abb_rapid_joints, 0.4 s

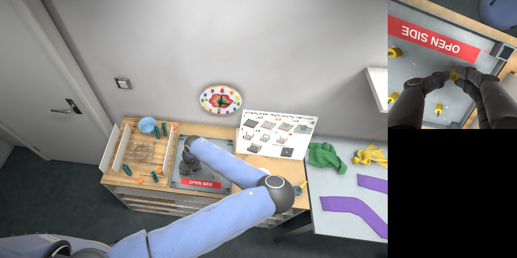R joints 88 63 -117 114 -59 -15 32, 617 -417 47, 8 2 -100, -26 97 0, 8, tips 0 -15 176, 15 15 178, -15 15 178. Torso joints 826. Base. Camera 131 -499 1312, 52 6 -85, 11 -99 0
MoveAbsJ [87.6,63.2,-117.3,113.9,-59.0,-15.5,32.1], vmax, fine, tool0;
g_MoveTo 8.1;
Set_thumb [0.0,-15.5,176.0];
Set_index [15.2,15.1,177.7];
Set_middle [-15.2,15.1,177.7];
Set_torso [825.6];
Set_base [0.0,0.0,0.0];

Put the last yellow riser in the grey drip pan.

MoveAbsJ [86.1,62.8,-117.4,113.1,-57.5,-16.3,31.4], vmax, fine, tool0;
g_MoveTo 0.0;
Set_thumb [0.0,-6.3,172.3];
Set_index [15.2,7.1,174.8];
Set_middle [-15.2,7.8,174.9];
